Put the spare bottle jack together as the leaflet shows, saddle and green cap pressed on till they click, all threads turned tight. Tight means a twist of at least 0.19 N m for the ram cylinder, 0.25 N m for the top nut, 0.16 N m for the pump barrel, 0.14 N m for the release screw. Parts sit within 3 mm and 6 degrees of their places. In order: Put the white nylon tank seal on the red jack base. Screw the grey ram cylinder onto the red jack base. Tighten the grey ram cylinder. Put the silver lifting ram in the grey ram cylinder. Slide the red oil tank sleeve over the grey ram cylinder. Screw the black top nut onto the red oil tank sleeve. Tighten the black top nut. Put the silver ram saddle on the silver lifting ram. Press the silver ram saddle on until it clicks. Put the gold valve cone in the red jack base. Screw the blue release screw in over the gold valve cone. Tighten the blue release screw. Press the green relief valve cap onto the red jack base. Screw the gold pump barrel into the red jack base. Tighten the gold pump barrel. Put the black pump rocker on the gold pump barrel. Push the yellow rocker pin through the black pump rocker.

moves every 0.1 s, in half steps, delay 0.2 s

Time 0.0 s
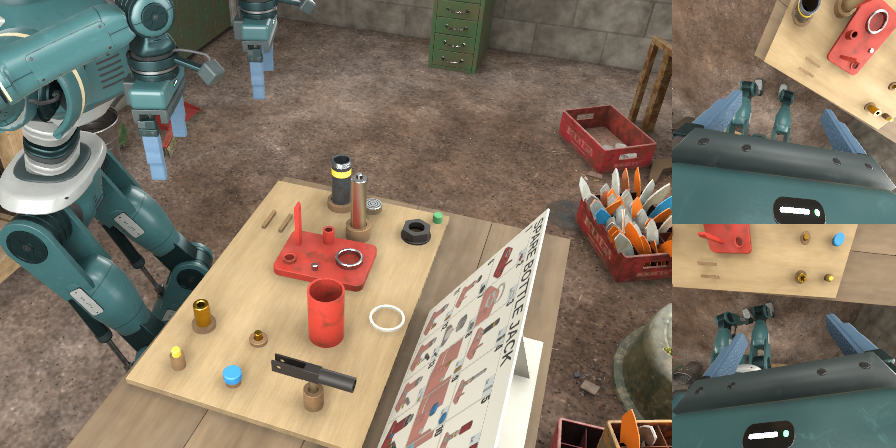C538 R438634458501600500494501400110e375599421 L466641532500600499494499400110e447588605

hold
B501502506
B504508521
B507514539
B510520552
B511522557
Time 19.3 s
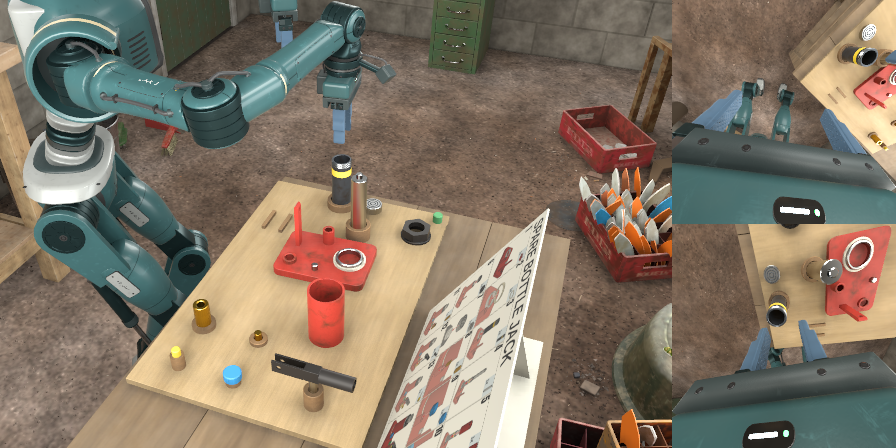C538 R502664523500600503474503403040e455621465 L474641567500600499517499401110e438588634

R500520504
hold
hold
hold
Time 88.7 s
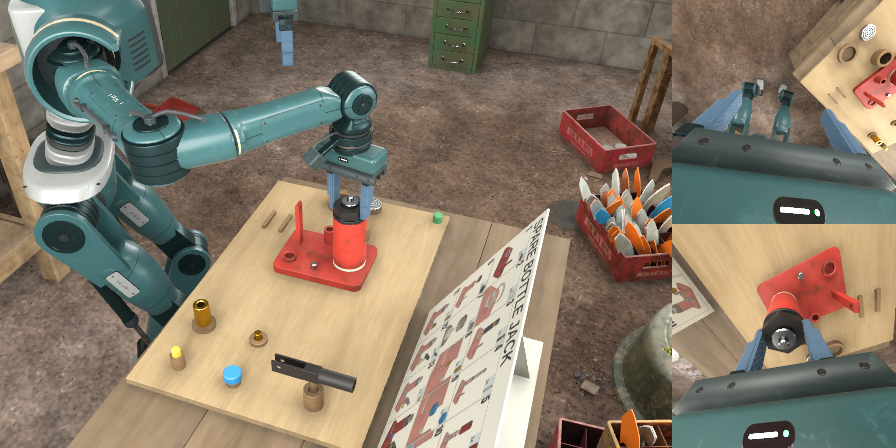C538 R505675477501600502422500562049e437625446 L474641567501600499517499401110e438587634

R502500501501612498500
R502500501501614498500
R502500501501614498500e498494499 Le501500498
R500500500501614498500
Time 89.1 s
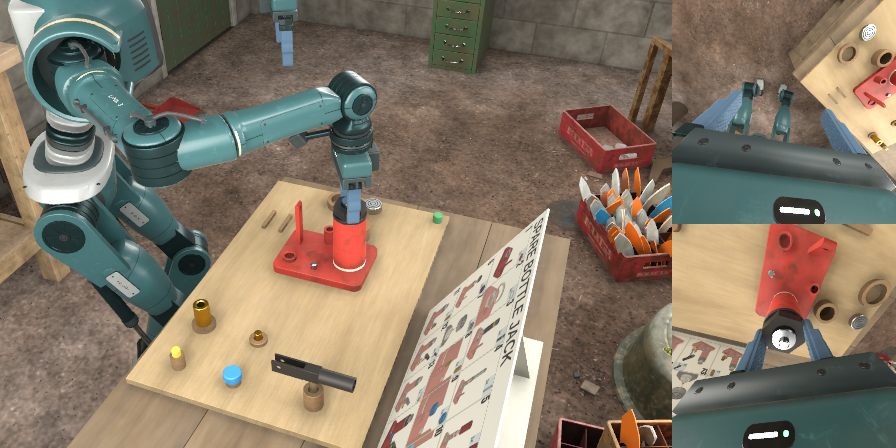C538 R505675477501600502495498600049e437625446 L474641567500600499517499401110e438587634

R500500500501614498500
R500500500500614500500
R500500500500616500500
R500500500501616498500
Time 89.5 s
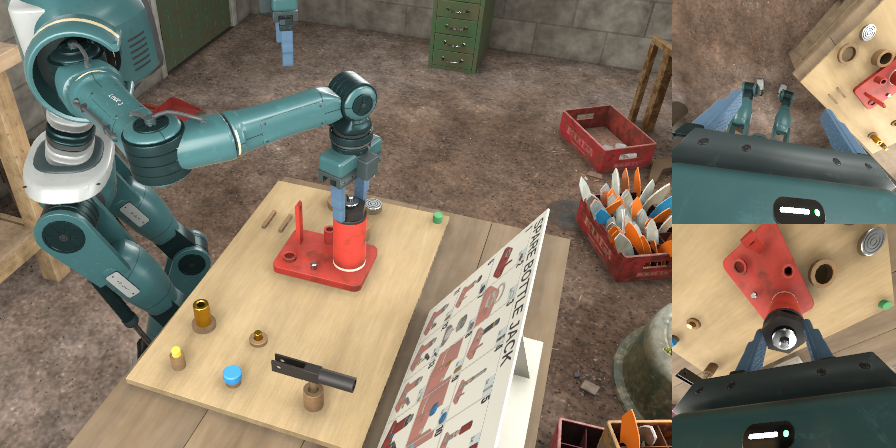C538 R505675477501600502572498569049e437625446 L474641567500600499517499401110e438587634

R500500500500616500500
R500500500500616500500e500494500 Le501500498
R500500500500616500500
R500500500500600500500
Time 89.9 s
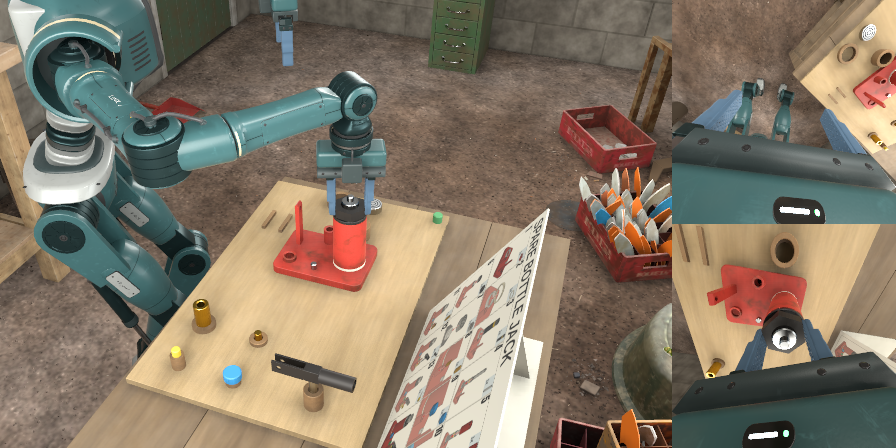C538 R505675477501600502600499490049e437626446 L474641567500600499517499401110e438587634

R500500500500576500500
R500500500500548500500
R500500500500522500500
hold
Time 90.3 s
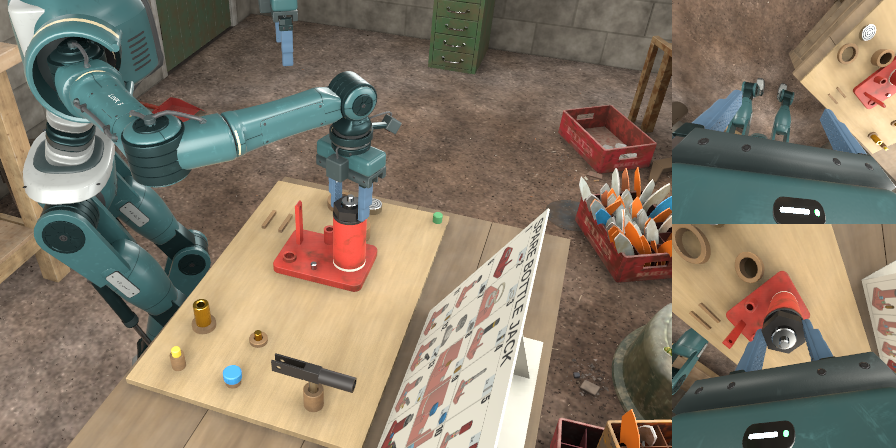C538 R505675477501600502572501431049e437625446 L474641567500600499517499401110e438587634

hold
R500500500500500500517
hold
hold
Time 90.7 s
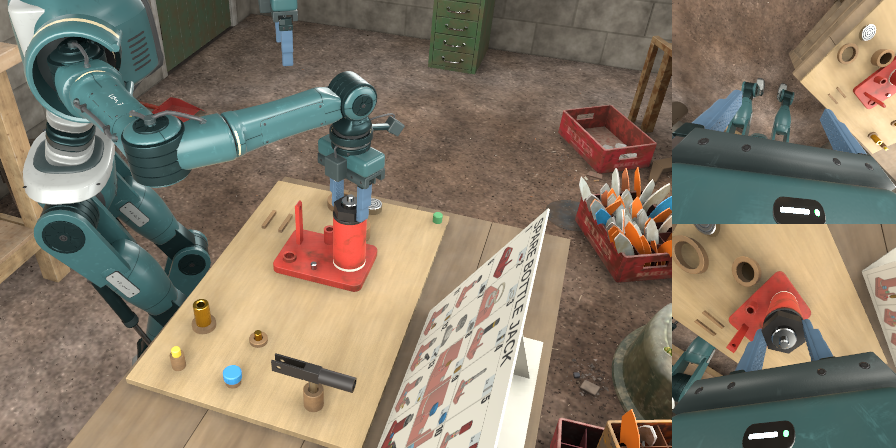C538 R505675477501600502568501427049e437625446 L474641567500600499517499401110e438587634

hold
R500500500500494500500
R500500500500466500500
R500500500500434500500
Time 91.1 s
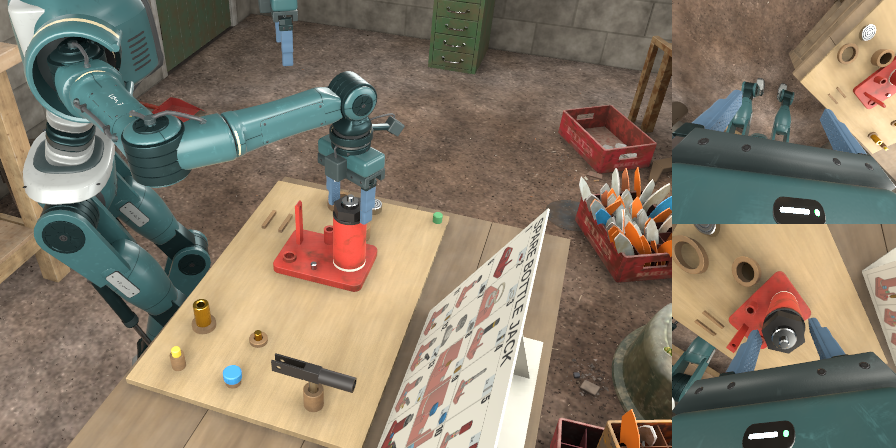C538 R505675477501600502569501427066e437625446 L474641567500600499517499401110e438587634

R500500500498410499500
R500500500498398499500
R500500500500392500500e498496499
R500500500500390500500 Le504506501
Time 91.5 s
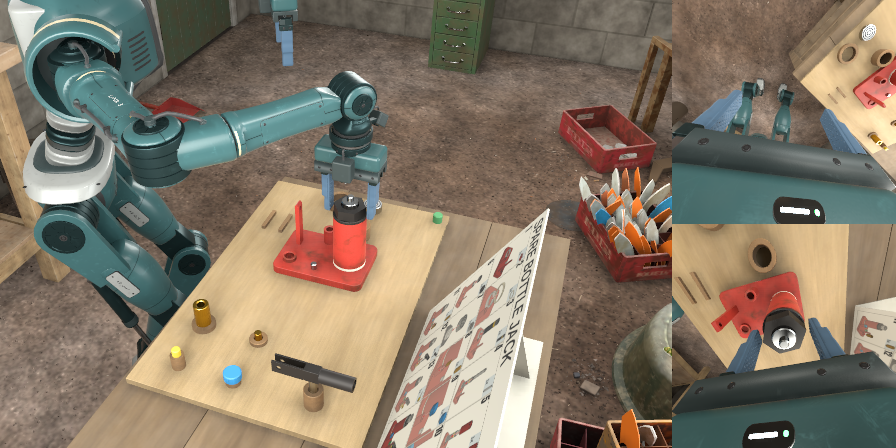C538 R505675477501600501596499472066e437625446 L474641567500600499517499401110e438587634

R500500500500390500500
R500500500500392500500
R500500500500390500500e500494500 Le500500500
R500500500500390500500
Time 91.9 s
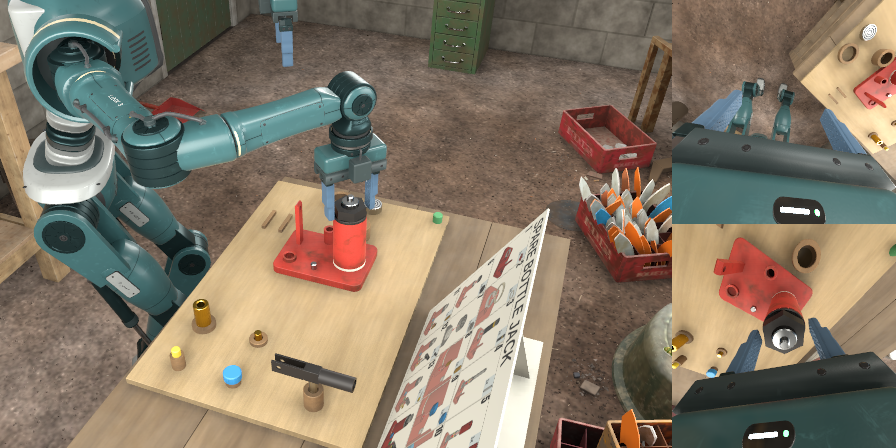C538 R505675477501600502586498551066e437625446 L474641567500600499517499401110e439588634

R500500500500392500500
R500500500498390499500
R500500500498392499500
R500500500500390500500
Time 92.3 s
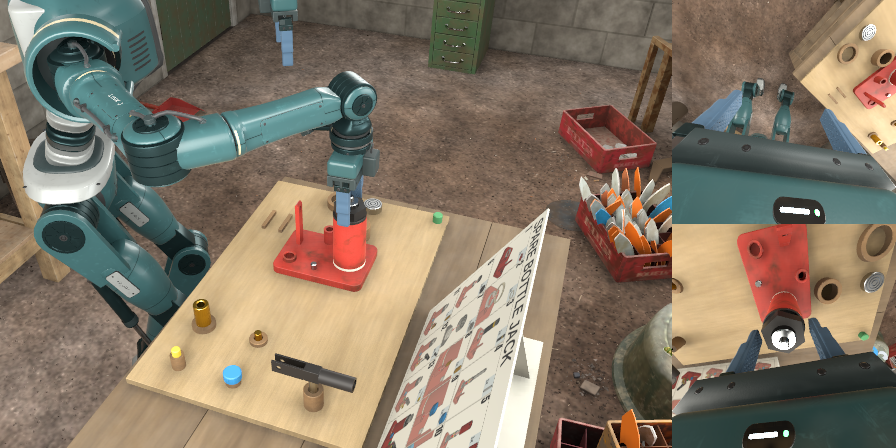C538 R505676477501600502522498598066e437625446 L474641567500600499517499401110e439588634

R500500500500390500500
R500500500500390500500
R500500500500390500500e500494500 Le501500498
R500500500500390500500
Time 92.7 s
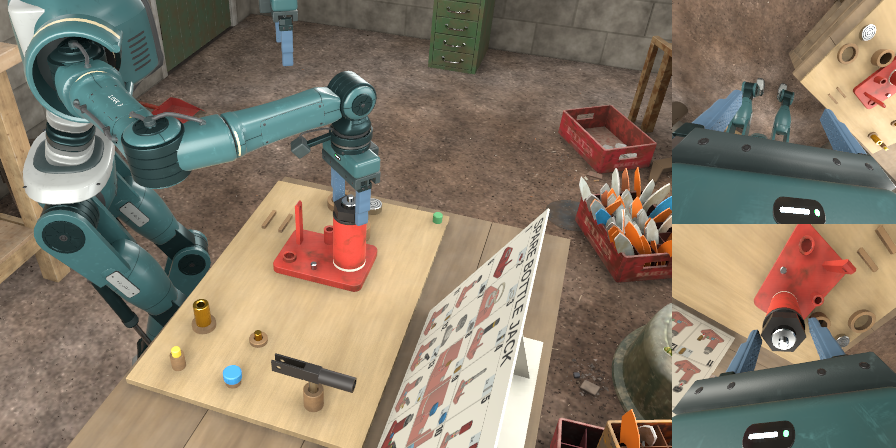C538 R505675477502600502443500582066e437626446 L474641567500600499517499401110e439588634

R500500500500390500500
R500500500499396502500
R501500498499414502500
R500500500500440500468
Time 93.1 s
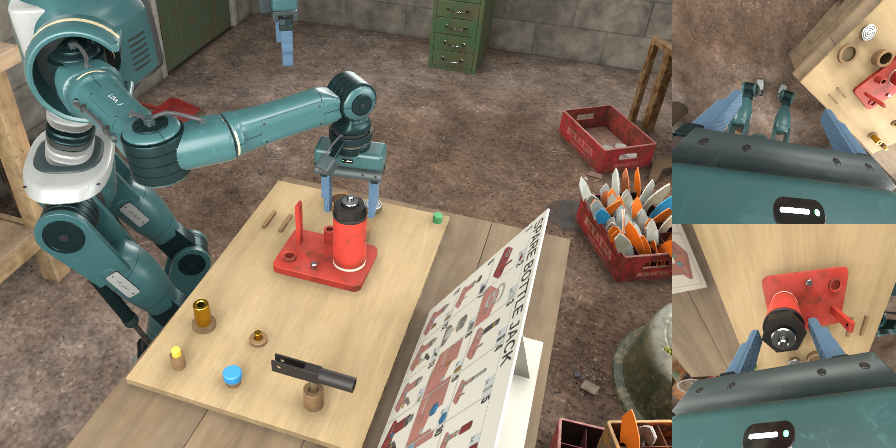C538 R505675477501600502401501515066e437625446 L474641567500600499517499401110e439588634

R500500500500470500500
R500500500500490500500
hold
hold
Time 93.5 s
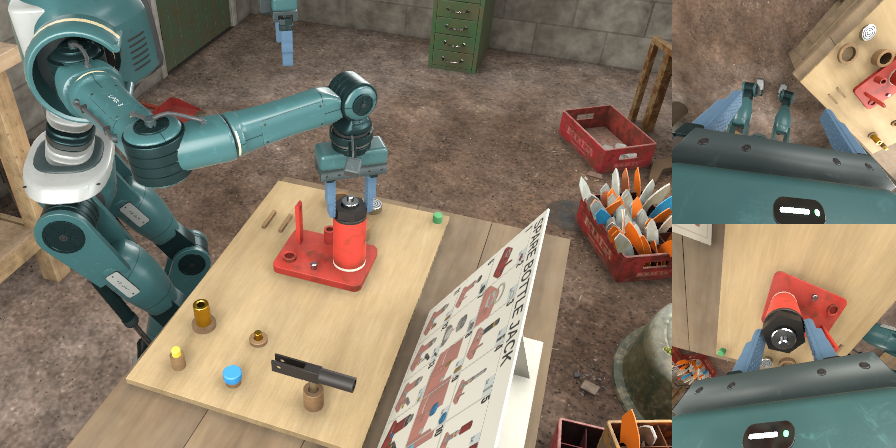C538 R505675477501600502403501477050e437625446 L474641567500600499517499401110e439588634

hold
R500500500500506500500
R500500500500532500500
R500500500500564500500
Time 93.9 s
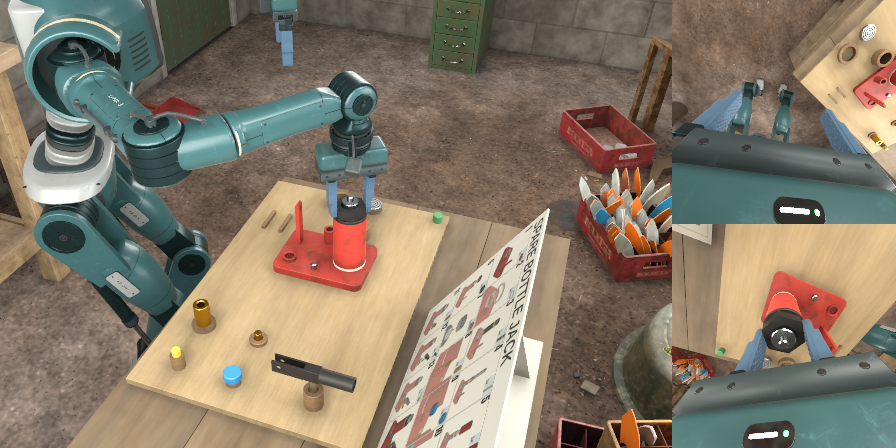C538 R505675477501600502403501478049e437625446 L474641567500600499517499401110e439588634

R500500500500588500500
R500500500501600498500e498494499
R500500500501606498500
R500500500500608500500
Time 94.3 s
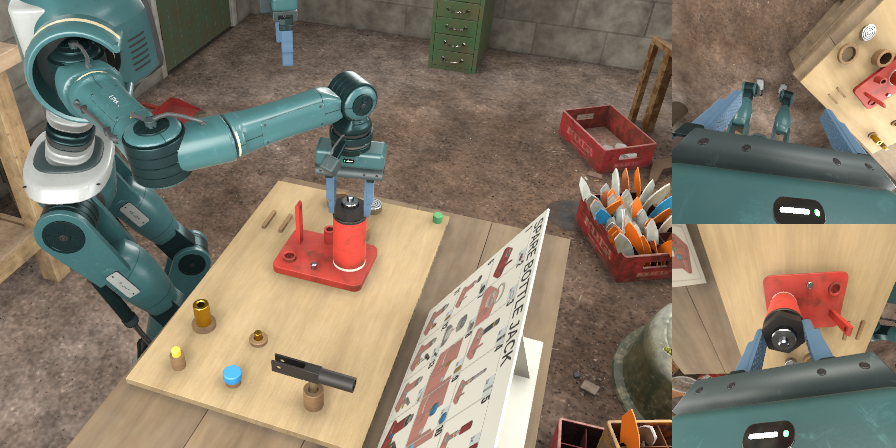C538 R505675477501600502404500528049e437626446 L474641567500600499517499401110e439588634

R502500501500608500500
R502500501500606500500
R500500500500606500500
R500500500500608500500e498494499 Le498500499
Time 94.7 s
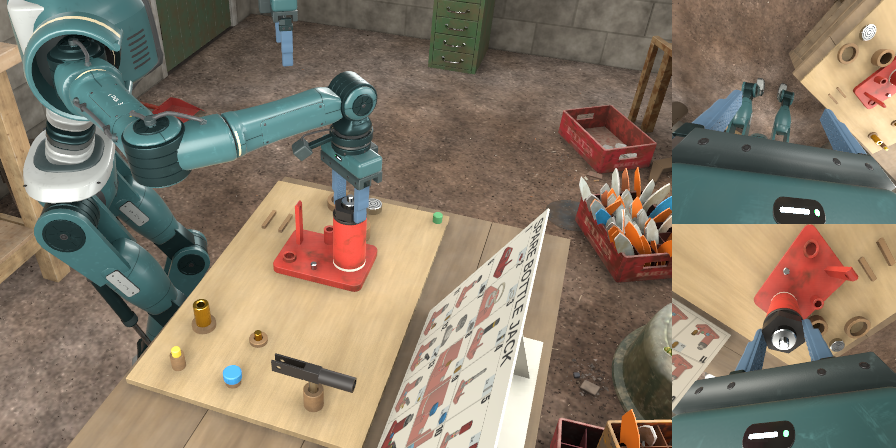C538 R505675477501600502453499588049e437625446 L474641567500600499517499401110e439587634

R500500500500608500500
R500500500500608500500
R500500500500606500500
R500500500500606500500
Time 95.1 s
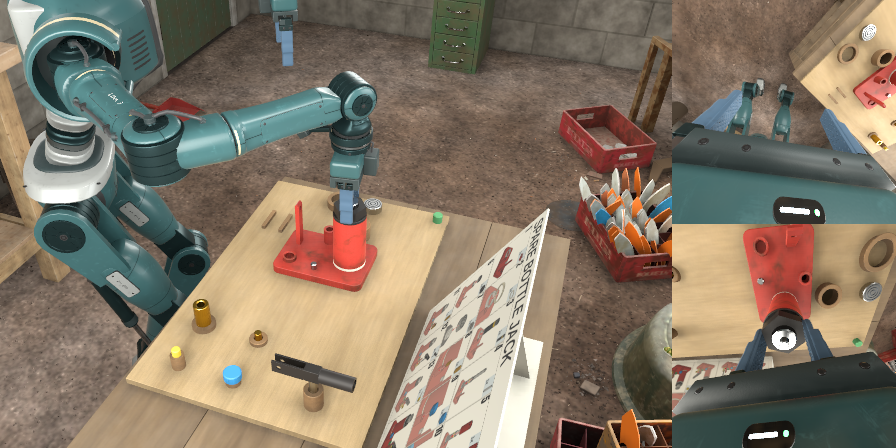C538 R505675477501600502531498595049e437625446 L474641567500600499517499401110e439587634

R500500500500608500500
R500500500500608500500
R500500500500606500500e500494500 Le498500499
R500500500500604500500
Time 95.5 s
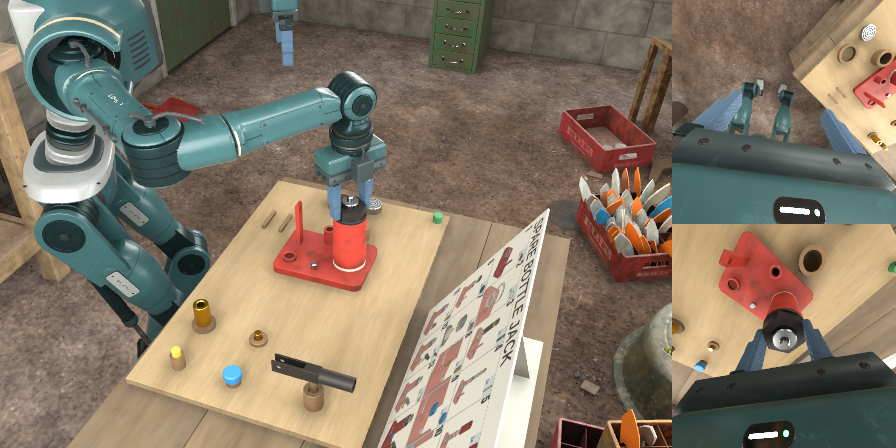C538 R505675477501600502585498552049e437625446 L474641567500600499517499401110e439587634

R500500500500584500500
R500500500500558500500
R500500500500532500500
hold
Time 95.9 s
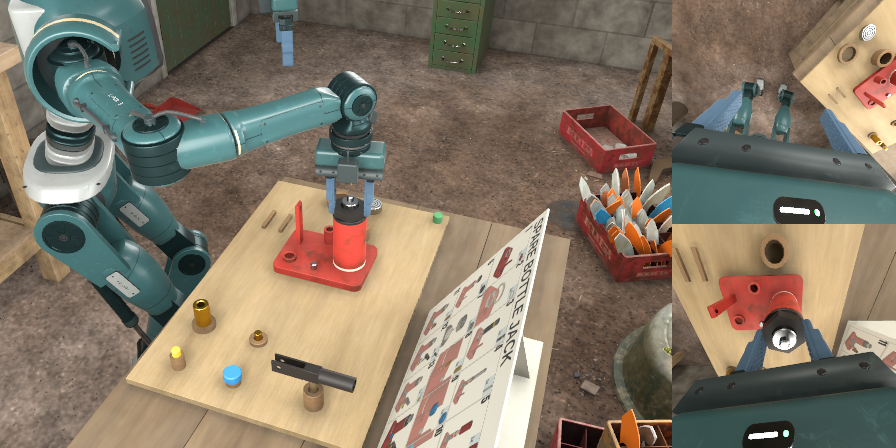C538 R505676477501600502598499479049e437625446 L474641567500600499517499401110e438587634

hold
R500500500500504500517
hold
hold
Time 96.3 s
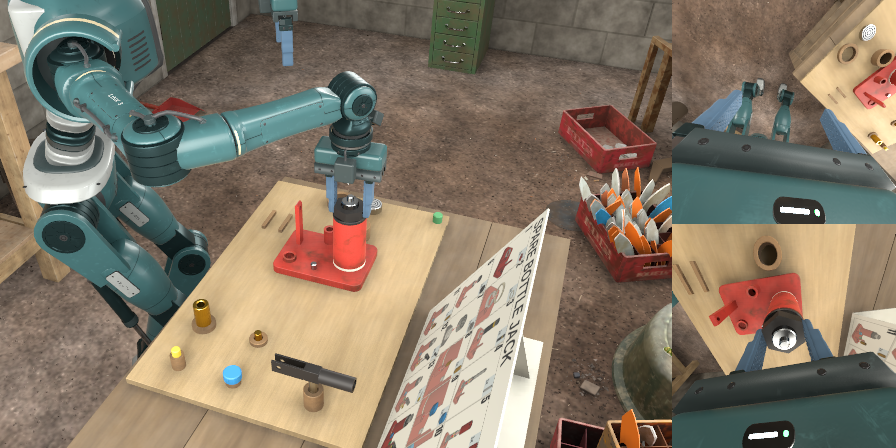C538 R505676477501600502596499472050e437625446 L474641567500600499517499401110e438587634

hold
hold
hold
R500492500
R500482500
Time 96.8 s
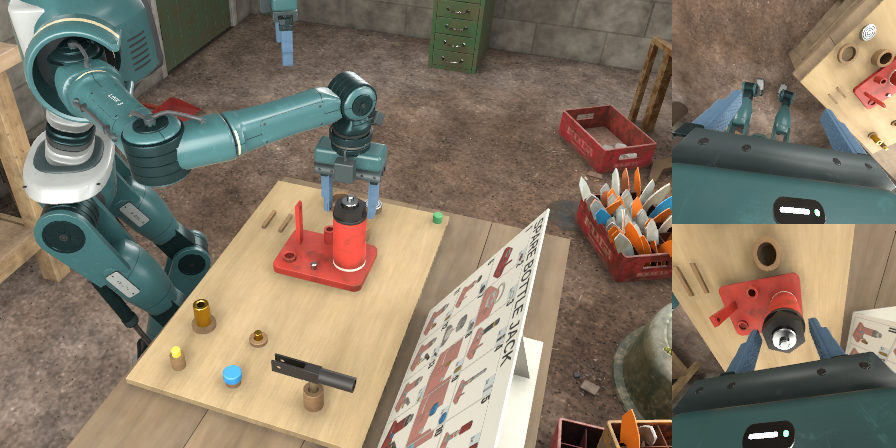C538 R505676477501600502595499470066e437625446 L474641567500600499517499401110e438587634

R500470500
R501464503500496500494
R507464520500472500500
R514470542500444500500
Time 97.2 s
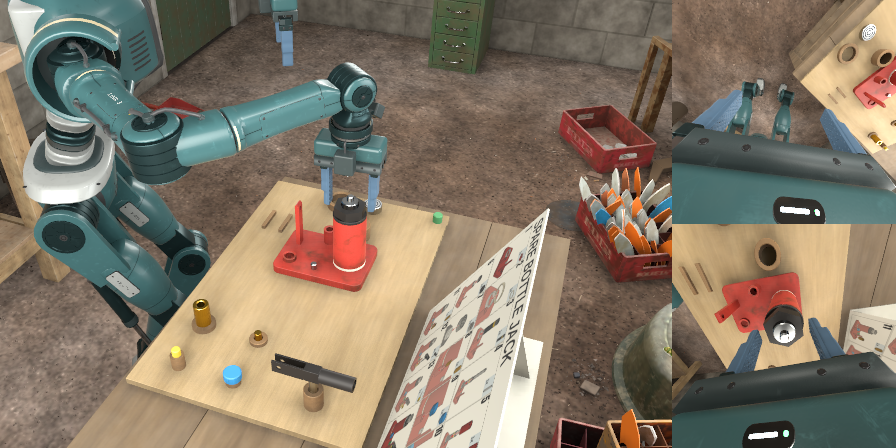C538 R505671477501600502596499470066e437624446 L474641567500600499517499401110e438587634

R519496567498422499500
R522522581498410499500
R525540587500406500500e544506542
R526546585500404500500e546508548
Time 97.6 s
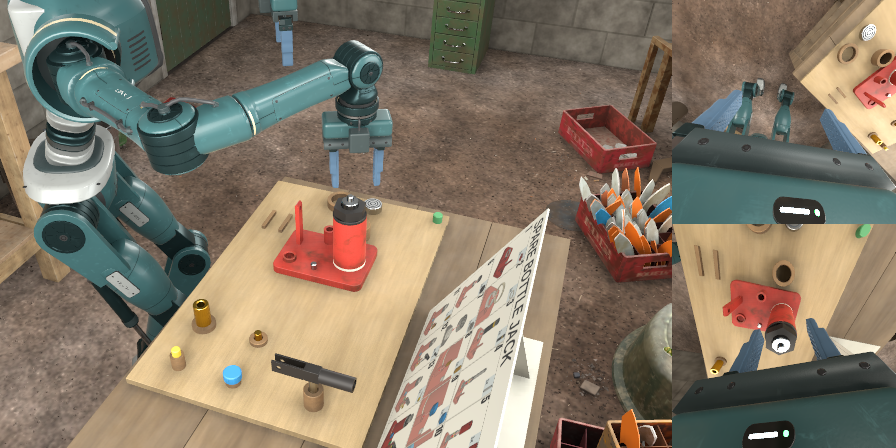C538 R508668488501600502599498515060e442623450 L474641567501600499517499401110e438587634

R525548580500406500500e542512548
R521554579500406500500
R520560576500404500500
R520566570500406500500
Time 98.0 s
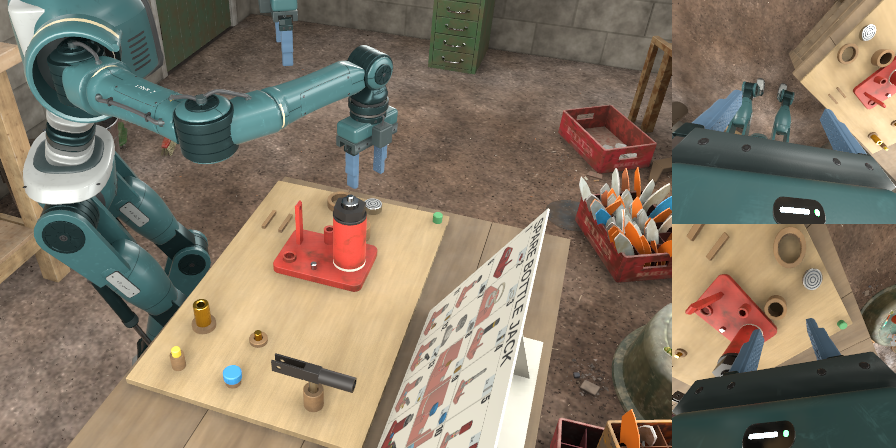C538 R514678506500600502565498576060e452625461 L474641567501600499517499401110e438587634

R517570556501410498500
R512568541501420498500
R507554522500440500500
R503534510500464500500
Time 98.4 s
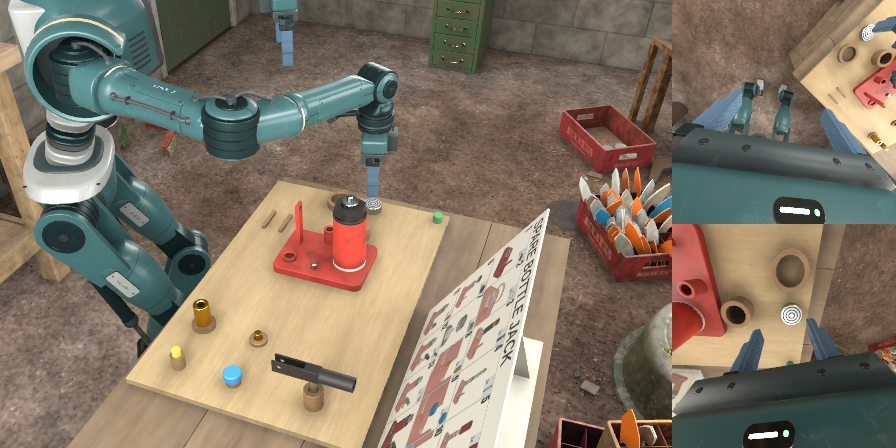C538 R518693520500600502501498600060e459630472 L474641567501600499517499401110e438587634

R501516503501482498500
hold
hold
R500500500
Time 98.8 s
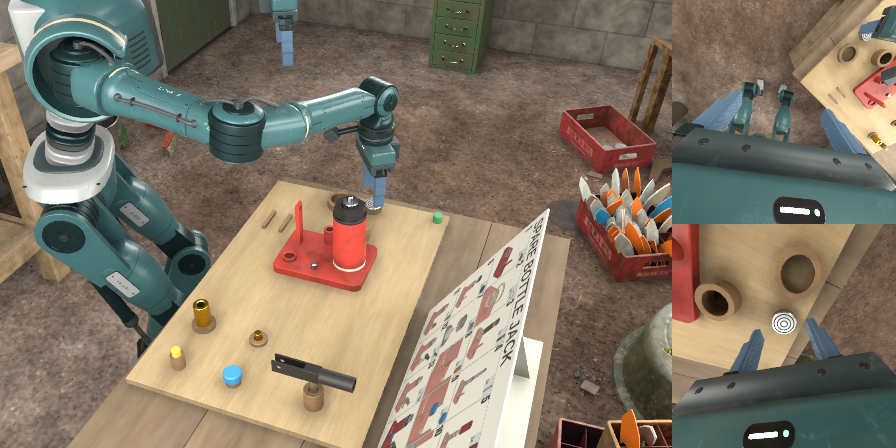C538 R518699522501600502477498597060e460634475 L474641567500600499517499401110e438587634

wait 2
R500506500
R500512500
R500520500
R500524500
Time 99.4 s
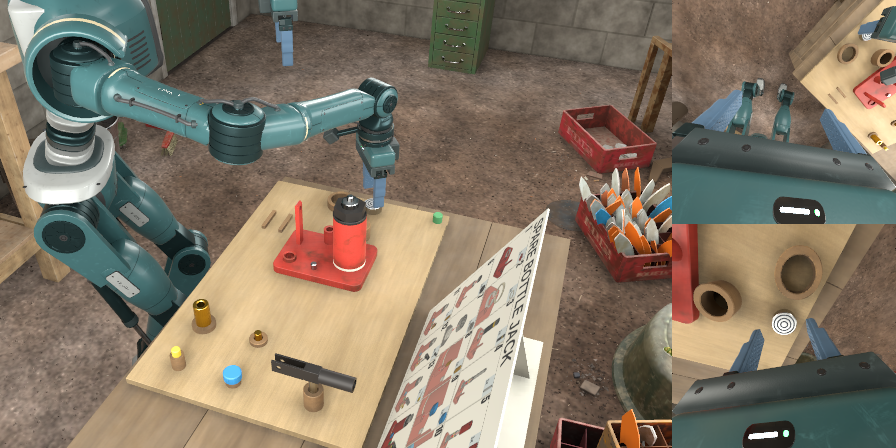C538 R518700522501600502478498597060e460634475 L474641567500600499517499401110e438587634

R500526500
R500524500
R500518500
R500510500
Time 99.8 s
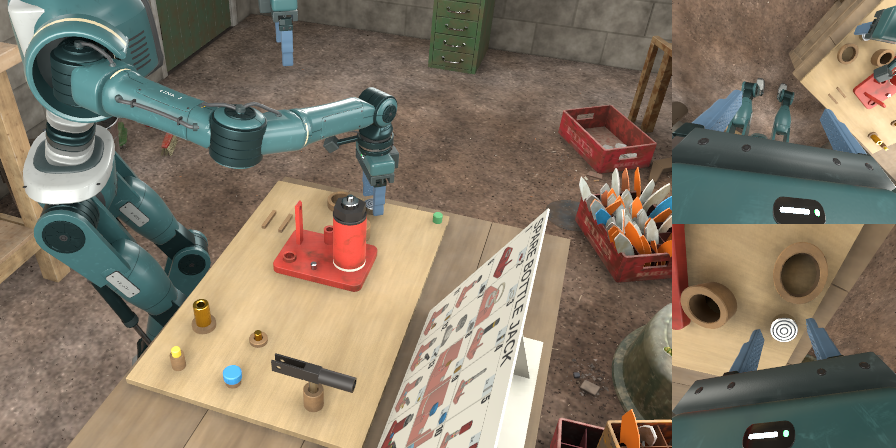C538 R518705522501600502478498597060e460636475 L474641567500600499517499401110e438587634

R500504500
hold
R500500500499500502462
hold
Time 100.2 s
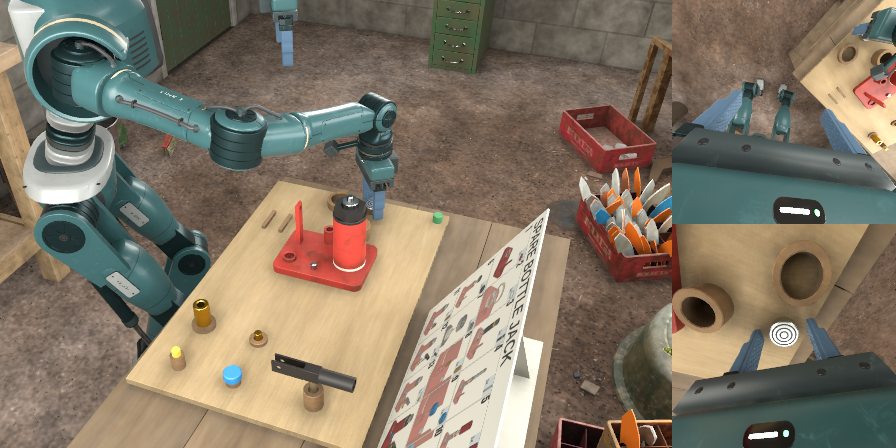C538 R518707522501600502478498597060e460638476 L474641567500600499517499401110e438587634

hold
hold
hold
hold
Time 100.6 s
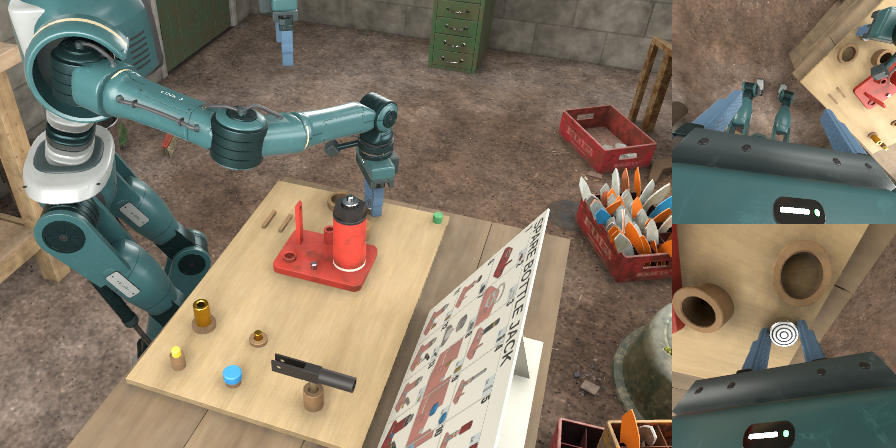C538 R518707522500600502478498597037e461638476 L474641567500600499517499401110e438587634

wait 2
R500488500
R500474500503496499500
R498450493503468499500
R496430483500438500500
R491416469500416500500
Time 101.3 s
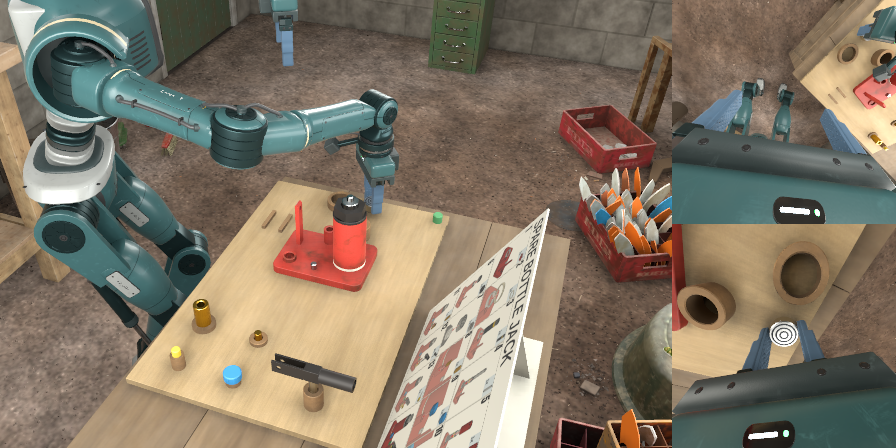C538 R518704522500600502476498597037e460637475 L474641567500600499517499401110e438587634

R486412452500402500500
R483418438499398502500
R480422430499396502500
R477428425500396500500
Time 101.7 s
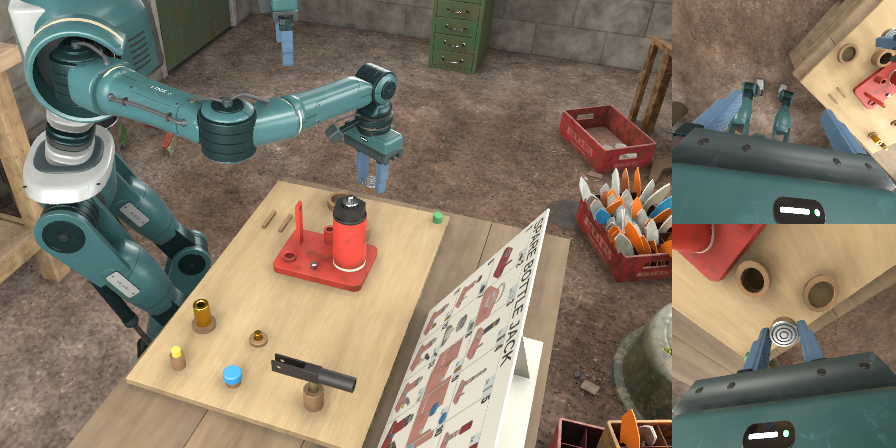C538 R516688516501600503427499568037e457629468 L474641567500600499517499401110e438587634

R477434421500396500500e457474449
R476438416499396502500e456476453
R476444416497396501500e456482458
R475454413500398500500e456490459
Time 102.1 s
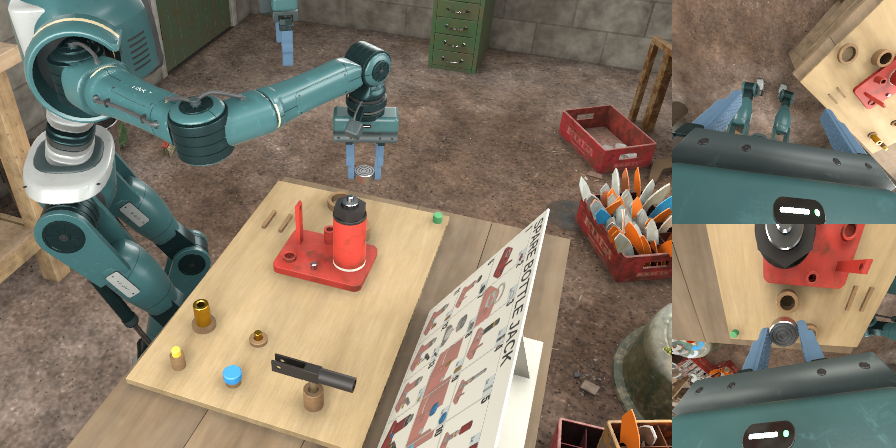C538 R512672500501600503400501496037e449623457 L474641567500600499517499401110e438587634

R475470420500408500500e460494465
R483496444499432502500
R492514471497456501500
R499514491498478499500
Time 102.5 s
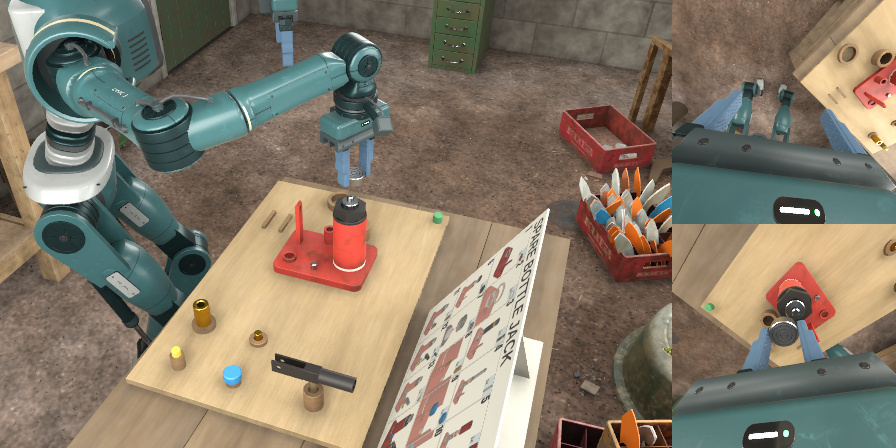C538 R506662481501600503429503430037e440621449 L474641567500600499517499401110e438588634

R501506498
hold
hold
hold
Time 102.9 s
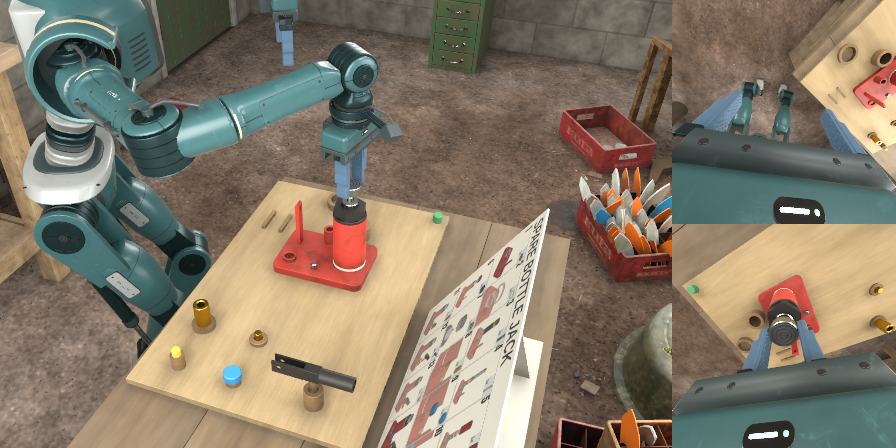C538 R505664478501600502445502417037e438622447 L474641567500600499517499401110e438588634

R498504499
R498510499
R500516500502500501500
R499518502
R500516500
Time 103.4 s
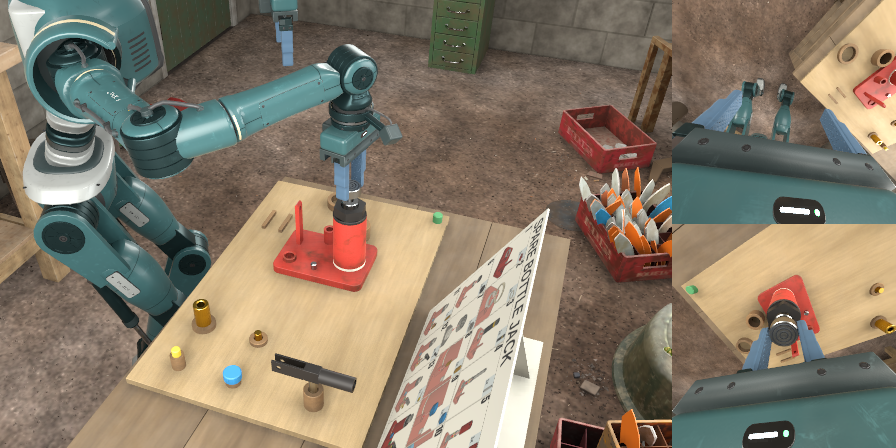C538 R505665477501600502445502417037e437622447 L474641567500600499517499401110e438588634

R500510500
hold
hold
R498504499500500500510
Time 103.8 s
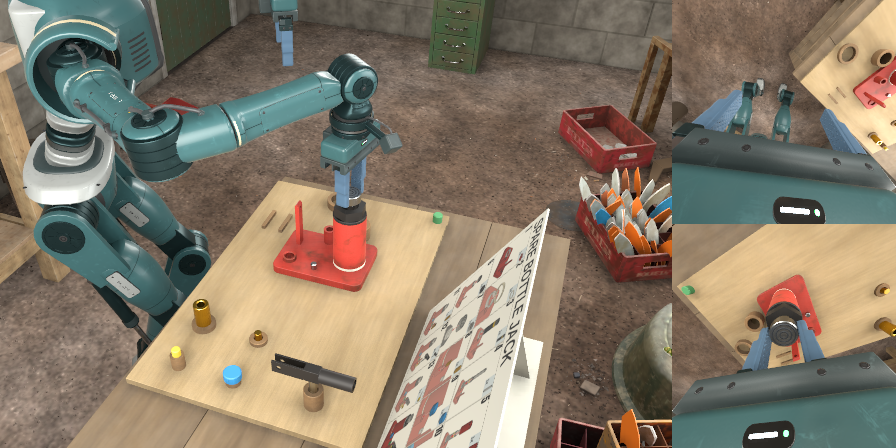C538 R505668477501600502445503417037e437623447 L474641567500600499517499401110e438588634

hold
hold
hold
R500496500
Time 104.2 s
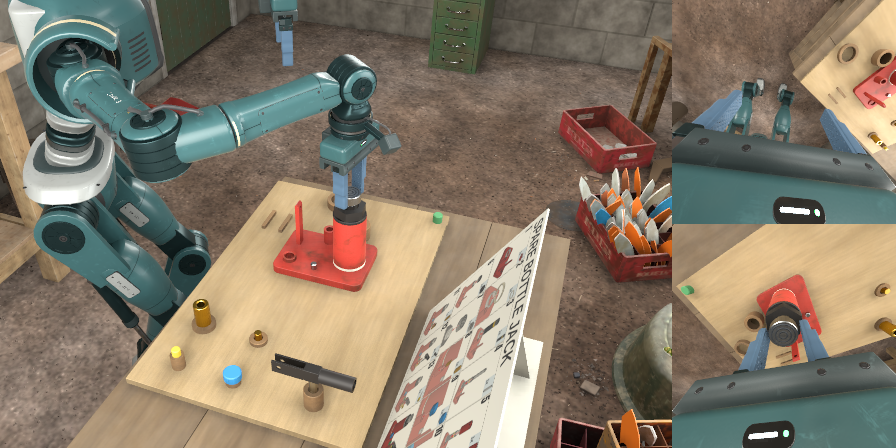C538 R505669478501600502445503417047e437623446 L474641567500600499517499401110e438588634

R502488501
R502478501
R500474500
R500474500
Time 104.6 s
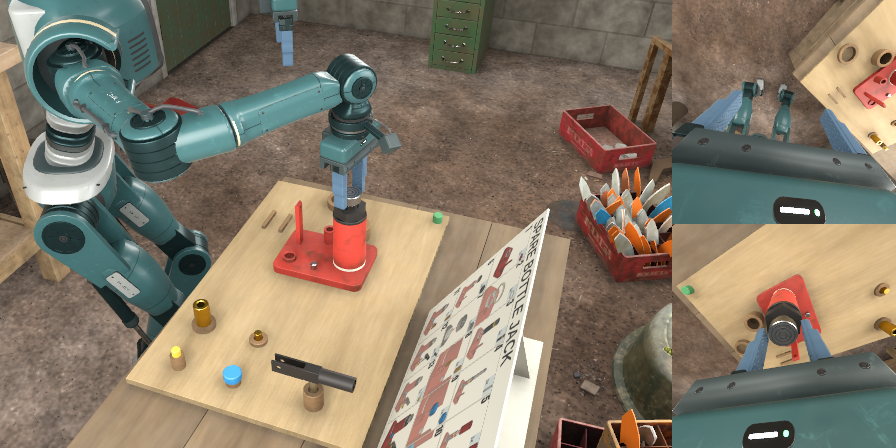C538 R505668477501600502445503417047e437623446 L474641567500600499517499401110e438588634

R500484500
R500494500
hold
R500500500499500502469
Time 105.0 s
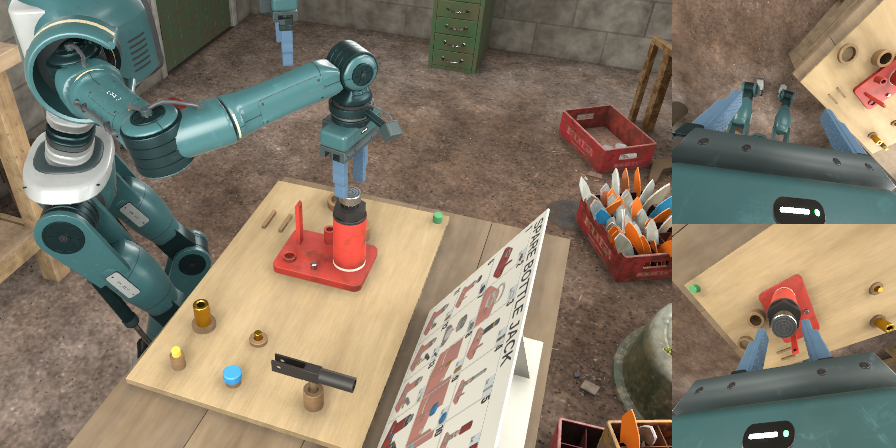C538 R505663477501600502445503417047e437622447 L474641567500600499517499401110e438588634

hold
R500500500500500500500
hold
hold
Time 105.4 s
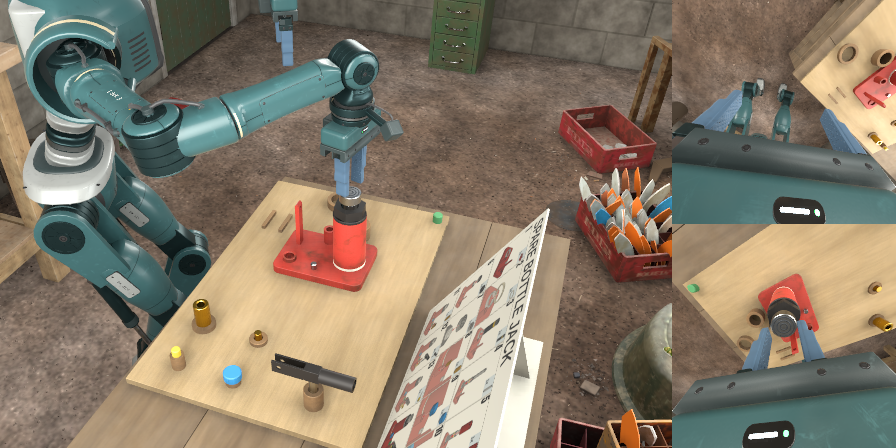C538 R505663478500600502445502417033e438621447 L474641567500600499517499401110e438588634

hold
R500506500
R500514500
R500518500
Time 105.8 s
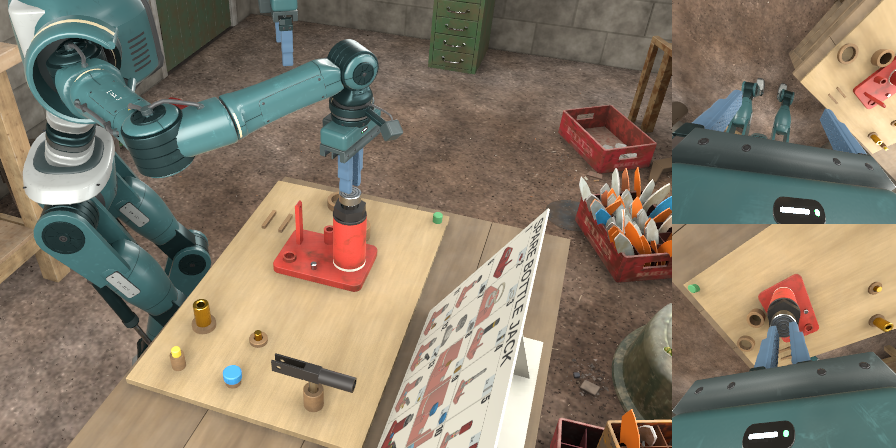C538 R505663477501600502445502417016e438622447 L474641567500600499517499401110e438588634

R500514500
R500510500
hold
hold
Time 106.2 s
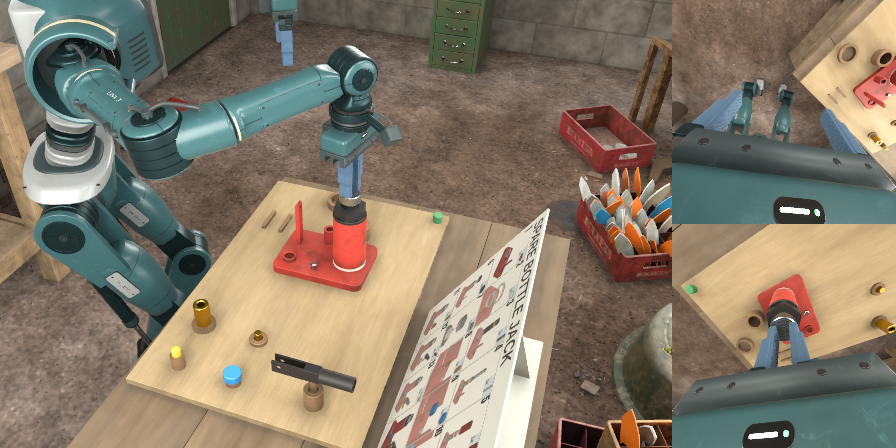C538 R505665477501600502445502417016e437622447 L474641567501600499517499401110e438588634

R500518500
R500526500
R500530500
R500532500
hold
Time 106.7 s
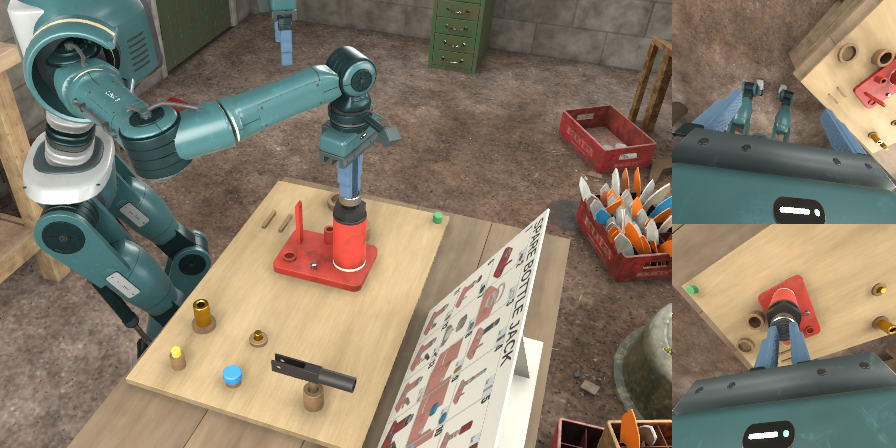C538 R505665477502600502445503417016e437622447 L473641567501600499517499401110e438588634

hold
R501526498
R501516498
R500498500
R497482497500500500516
R485470484499500497500
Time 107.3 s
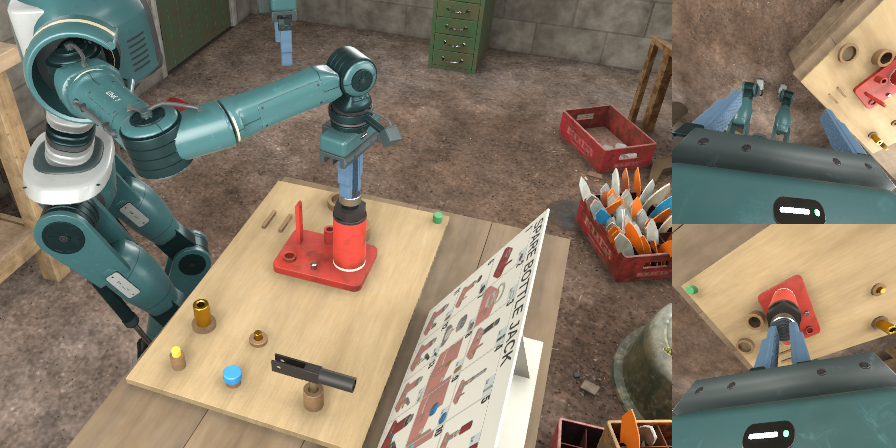C538 R505665477501600502445502417016e437623447 L473641567501600499517499401110e438588634

R470470465498500495500
R455496444497500492500
R445522432495500492500
R440538428495500492500
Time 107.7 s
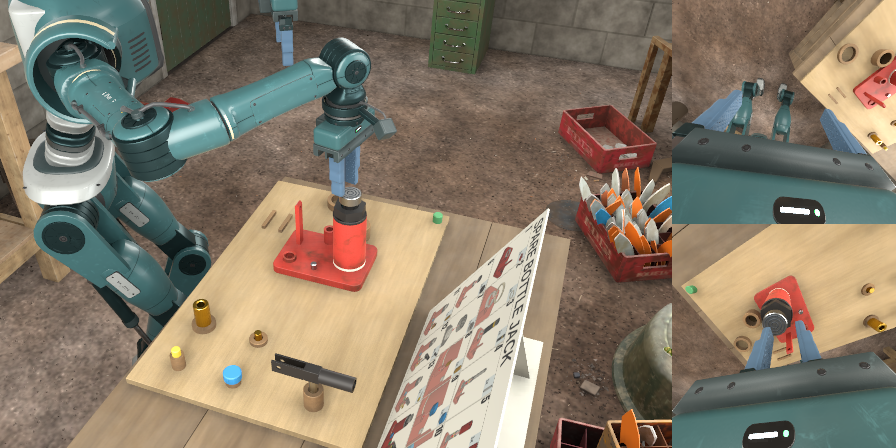C538 R502661474503600501445502417032e434622444 L474641567500600499517499401110e438588634

R440542432494500493500
R442546433494500493500
R444548434495500492500
R444550434495500492500
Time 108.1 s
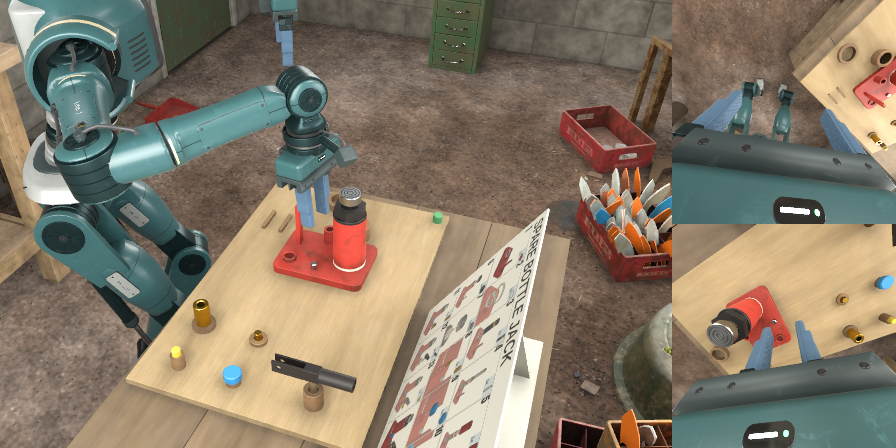C538 R489667459509599496445502417032e415625435 L474641567500600499517499401110e438588634

R446552434495500492500
R449560438495500492500
R453564444495500492500e430504499 Le502500501
R460568453494500493500
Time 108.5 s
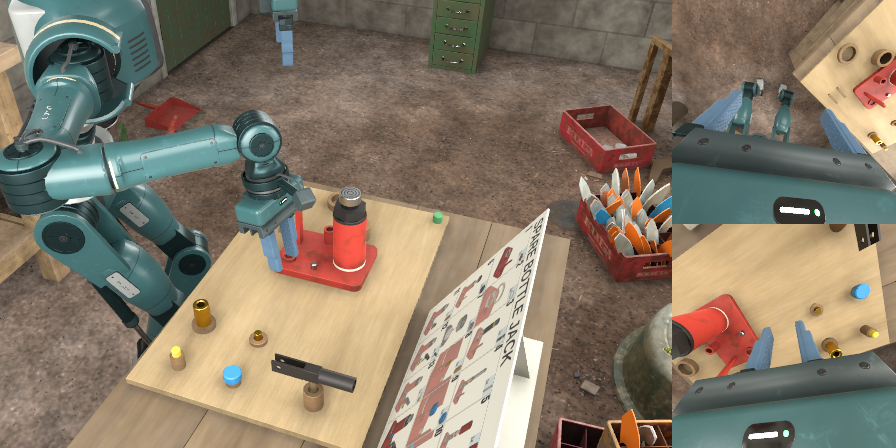C538 R477678444516598492445502417032e396626432 L474641567500600499517499401110e438588634

R467568462496500494500
R480554475496500494500
R494534489
R499518497
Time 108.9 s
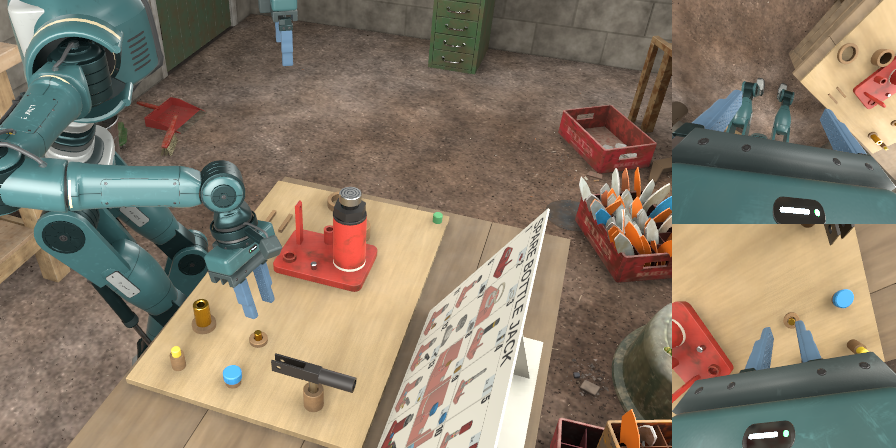C538 R468692433521597488445501417032e384626432 L474641567500600499517499401110e438588634

hold
hold
hold
hold
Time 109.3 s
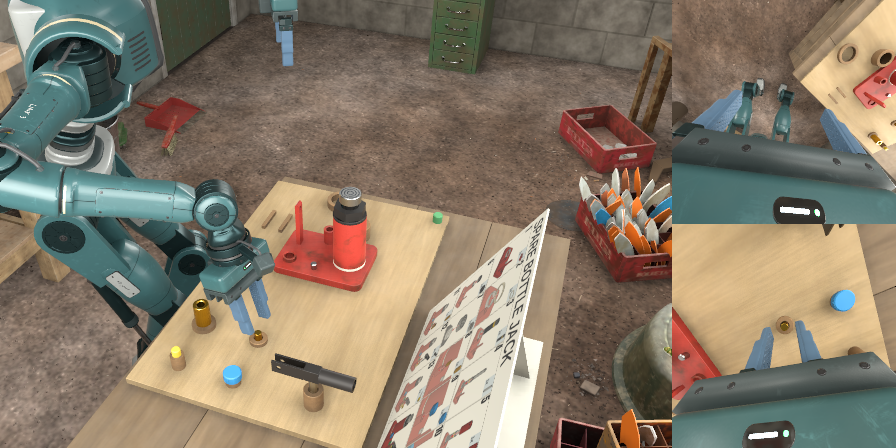C538 R467697432523596487445502417032e383626432 L474641567500600499517499401110e438588634

R500506500
R500512500
R500522500
R500526500
R500522500
R500514500
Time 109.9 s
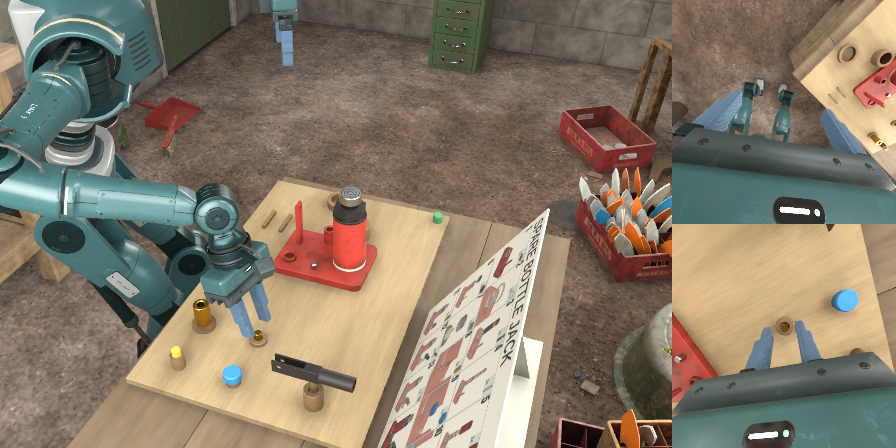C538 R467699432523596487445502417032e384626432 L474641567500600499517499401110e438588634

hold
R500502500
R499502502500500500468
hold
